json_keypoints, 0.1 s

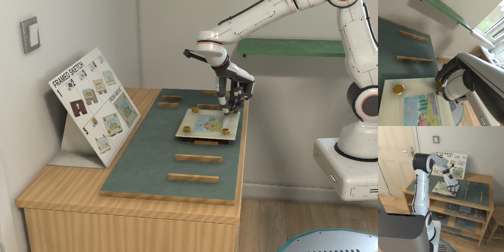R 467 -198 72, 0 -1 -100, -75 -67 0, 14, tips 19 48 176, 34 82 178, 9 85 178, -14 57 90, -30 56 81. Base. Camera 709 1332 664, -6 -92 -39, -100 7 -1
{"arm": {"points": [466.4, -197.6, 191.8, 479.3, -187.0, 71.8, 454.1, -209.4, 71.8], "thumb": [19.0, 48.4, 175.8], "index": [34.1, 81.5, 177.6], "middle": [8.7, 85.5, 178.1], "ring": [-14.2, 57.2, 90.0], "little": [-30.0, 55.7, 81.3]}, "base": [0.0, 0.0, 0.000]}

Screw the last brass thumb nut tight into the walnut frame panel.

{"arm": {"points": [467.0, -198.0, 190.2, 475.6, -192.8, 70.2, 458.6, -203.3, 70.2], "thumb": [24.5, 67.4, 169.8], "index": [31.8, 71.5, 174.2], "middle": [8.2, 74.1, 173.5], "ring": [-14.2, 57.7, 86.0], "little": [-29.3, 56.7, 77.7]}}
